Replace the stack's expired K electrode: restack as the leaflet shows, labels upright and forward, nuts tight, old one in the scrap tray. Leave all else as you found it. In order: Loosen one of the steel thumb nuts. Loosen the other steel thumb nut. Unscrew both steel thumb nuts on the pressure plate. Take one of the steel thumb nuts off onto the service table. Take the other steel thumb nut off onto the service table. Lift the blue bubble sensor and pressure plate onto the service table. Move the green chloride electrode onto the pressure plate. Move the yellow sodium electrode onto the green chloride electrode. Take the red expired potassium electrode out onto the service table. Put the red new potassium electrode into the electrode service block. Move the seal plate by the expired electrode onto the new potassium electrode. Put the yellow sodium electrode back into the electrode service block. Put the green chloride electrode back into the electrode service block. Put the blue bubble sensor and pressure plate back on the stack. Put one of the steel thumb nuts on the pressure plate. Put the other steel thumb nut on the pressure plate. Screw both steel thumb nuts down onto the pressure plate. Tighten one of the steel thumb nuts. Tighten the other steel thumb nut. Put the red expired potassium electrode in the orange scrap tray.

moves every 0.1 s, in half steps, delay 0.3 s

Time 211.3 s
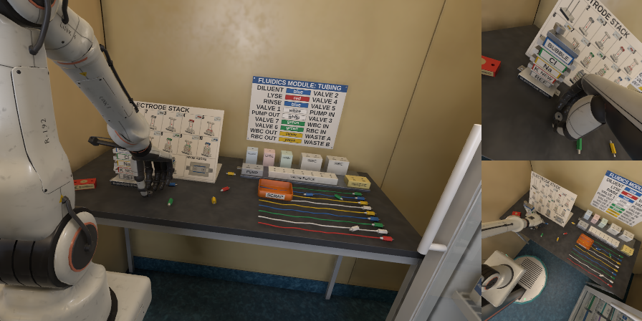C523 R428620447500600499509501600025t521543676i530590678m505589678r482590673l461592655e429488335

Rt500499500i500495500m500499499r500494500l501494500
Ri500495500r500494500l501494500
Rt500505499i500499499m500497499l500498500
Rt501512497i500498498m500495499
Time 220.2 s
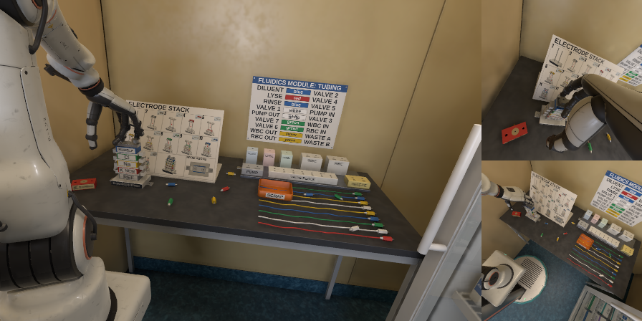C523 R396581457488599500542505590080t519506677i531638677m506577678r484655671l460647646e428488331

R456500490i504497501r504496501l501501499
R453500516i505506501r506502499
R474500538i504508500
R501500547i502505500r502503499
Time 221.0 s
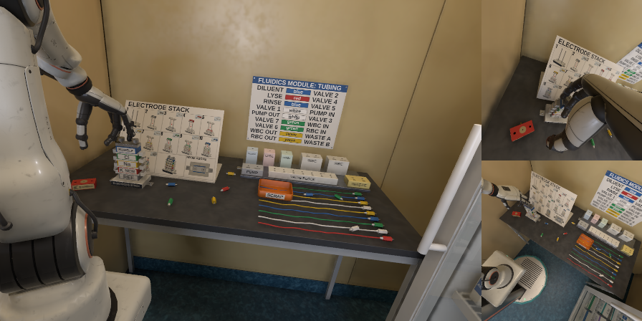C523 R389581457489599500545505589077t519506677i529630678m506577678r482650673l461643648e427488333

R537498469i494500498r494501500
R519498455i492495499r491496502
R491498452i494487501r493488504
R468500461i499484502r499482504
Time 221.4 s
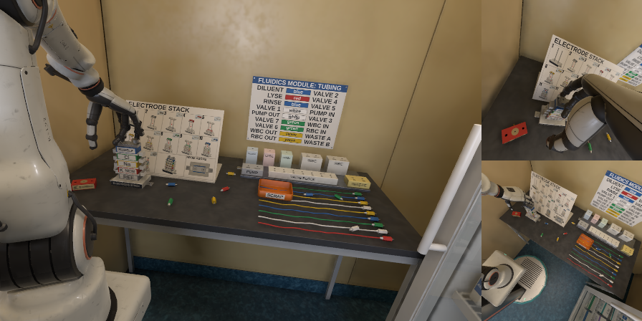C523 R396581457488599500542505590080t519506677i531638677m506577678r484655671l460647646e428488331

R455500488i505487503r505486503
R453500516i505500501r505500500
R474500538i503507500r503509498
R501500547i501509499r501510497
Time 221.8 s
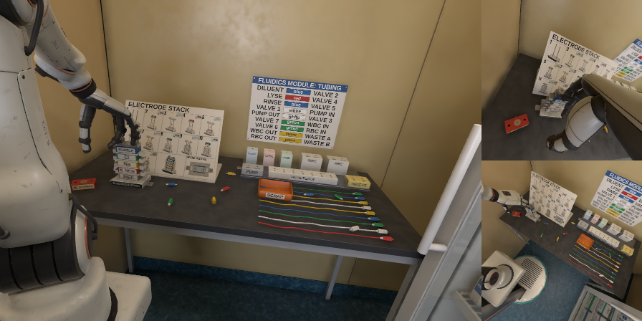C523 R394581449488599501545504589074t519506677i525624678m506577678r478641675l459647646e431488325

R526498531
R541498509
R545498493i500502500r500502500
R545498486i497504499r497504500
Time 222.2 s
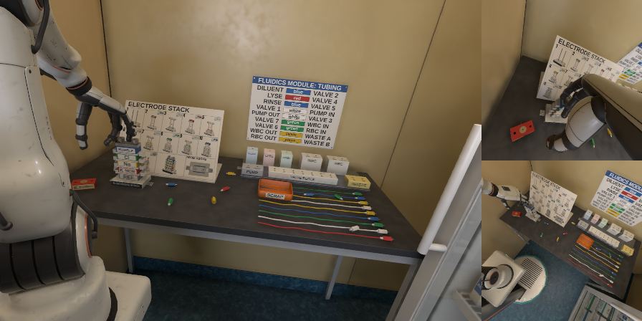C523 R389581457489599500545505589076t519506677i530629678m506577678r482648673l460647646e427488333

R537498469i493501499r493504500
R519498455i491493500r490498501
R491498452i493484501r492490502
R466500462i499481502r498487503
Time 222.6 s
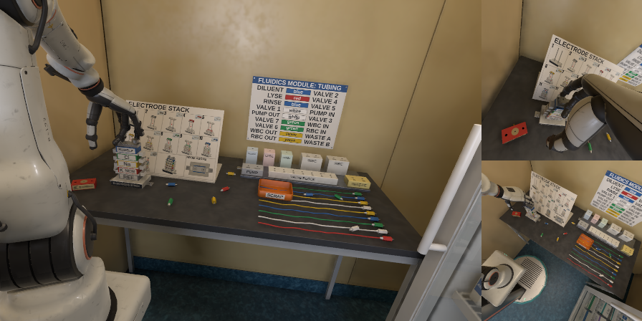C523 R396581457488599500543505590080t519506677i531638677m506577678r484655672l460647646e428488331

R455500488i504495501r505490502
R456500516i506506500r506499500
R474500538i504509500r504504499
R500500545i502506500r502505499
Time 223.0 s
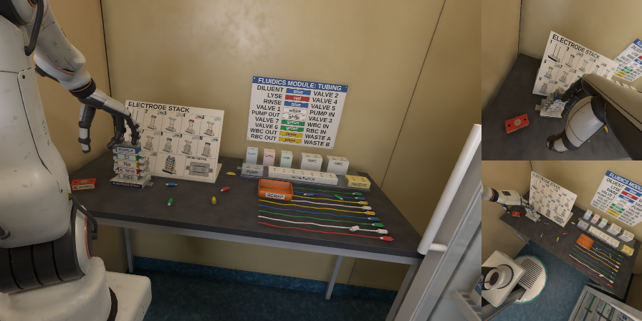C523 R393581449488599501545504589072t519506677i524621678m506577678r477646674l459646646e431488325

R526498531r501503499
R541498509
R544498495r499502500
R545498486i497503499r496504499
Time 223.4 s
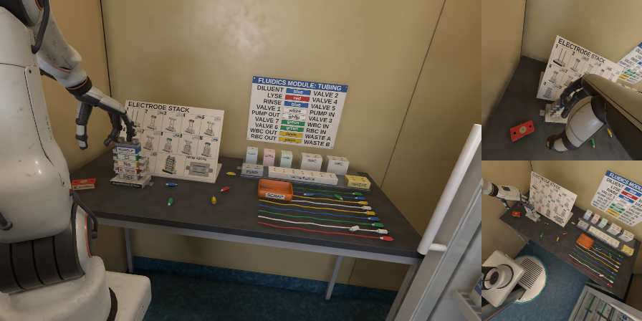C523 R389581457489599500545505589077t519506677i529630678m506577678r482649673l460647646e427488333

R537498469i493500499r492504499
R519498455i491493500r490498501
R491498452i493486501r493490503
R466498462i499482502r500487504
